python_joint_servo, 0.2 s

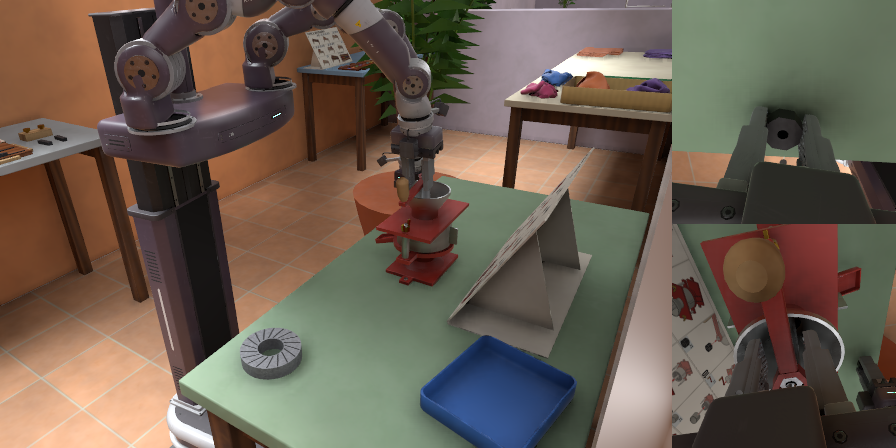R joints -28 50 16 72 13 37 115, 498 76 226, 3 16 -99, -99 13 -1, 32. L joints 30 62 37 73 2 8 -46, 378 372 19, 0 0 -100, -25 -97 0, 28. Torso joints 846. Base. Camera 804 -874 622, -43 79 -44, 89 46 -4
right.servo_j([-0.486, 0.870, 0.273, 1.265, 0.222, 0.641, 2.010])
right.gripper.move(0.032)
left.servo_j([0.524, 1.079, 0.642, 1.278, 0.029, 0.139, -0.803])
left.gripper.move(0.028)
torso.move(0.846)
base.move(0.000, 0.000, 0.000)

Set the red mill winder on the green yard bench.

right.servo_j([-0.487, 0.870, 0.273, 1.265, 0.222, 0.640, 2.011])
left.servo_j([0.524, 1.090, 0.640, 1.268, 0.036, 0.140, -0.809])
left.gripper.move(0.000)
